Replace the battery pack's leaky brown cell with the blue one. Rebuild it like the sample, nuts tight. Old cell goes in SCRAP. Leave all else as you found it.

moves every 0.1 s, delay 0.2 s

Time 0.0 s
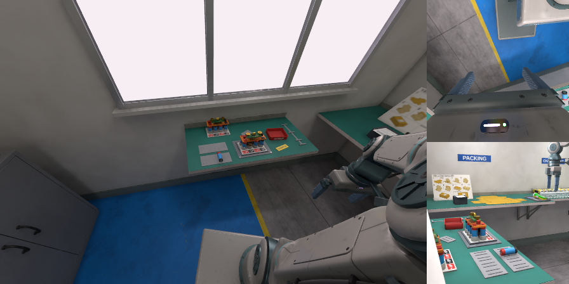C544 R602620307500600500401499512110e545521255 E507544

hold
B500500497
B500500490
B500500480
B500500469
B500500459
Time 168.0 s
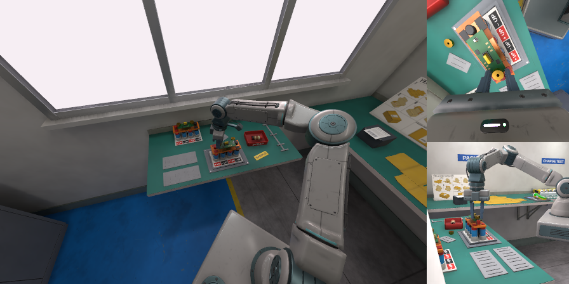C550 R506645369500600500500500400031e581573322 E532550

R500500500501443500500
R500500500501443500500e505516505
R500500500501442500500
R500500500500442500500e503516505
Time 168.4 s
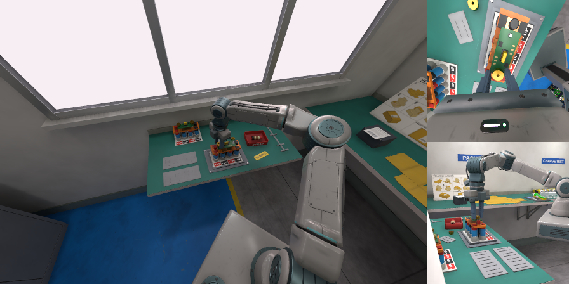C550 R506646369500600500574500432031e583580324 E532550

R501499500500442500500
R500500500501442500500e503515504
R500500500501444501500
R500500499501451500500e502512503
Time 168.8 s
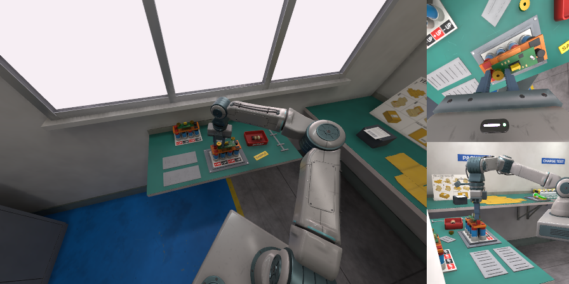C550 R507645369500600500600500509031e584585325 E532550

R500500500501461500500
R500500500500477500500
hold
R500500500500499500500
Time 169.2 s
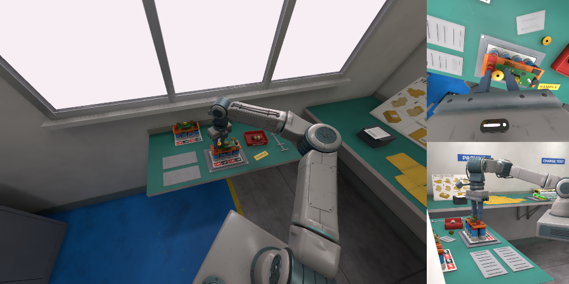C550 R506645369500600500574500567031e585589326 E532550

R500500499500500500484
hold
hold
hold
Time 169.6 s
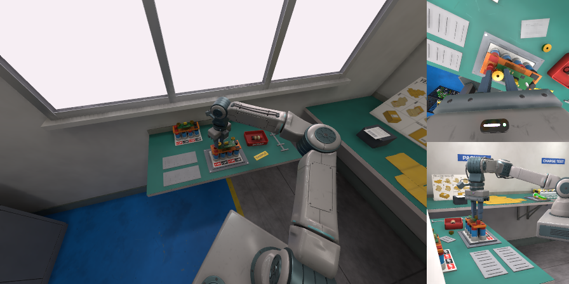C550 R506645369500600500572500569024e585589326 E532550

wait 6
R501499499500515500500
R500499499500531500500e500496499
R500499499499544500500
R500499499499552500500
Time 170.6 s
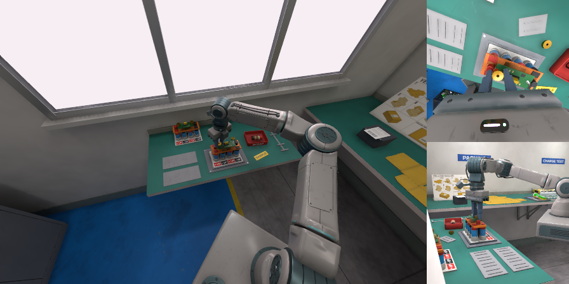C550 R506645369500600500585500553024e585588326 E532550

R500499499499557500500e498486496
R500499499499558500500
R500499499499558500500e498488496
R500499499499558500500
